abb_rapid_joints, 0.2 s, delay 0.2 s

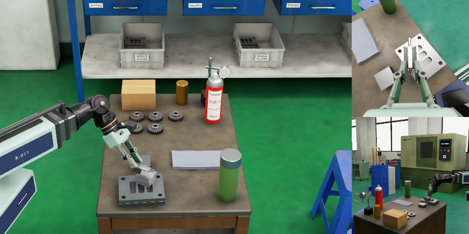R joints -63 89 19 16 -38 -80 -101, 412 414 101, 62 -13 -78, -20 -98 0, 17. Torso joints 578. Base. Camera 912 -866 1263, -22 78 -58, 96 28 1
MoveAbsJ [-63.4,88.8,19.3,16.1,-38.1,-79.7,-100.9], vmax, fine, tool0;
g_MoveTo 16.9;
Set_torso [578.3];
Set_base [0.0,0.0,0.0];

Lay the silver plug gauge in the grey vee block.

MoveAbsJ [-63.4,86.8,19.5,16.4,-38.3,-78.0,-99.8], vmax, fine, tool0;
g_MoveTo 0.2;
Set_base [0.1,-0.2,0.0];
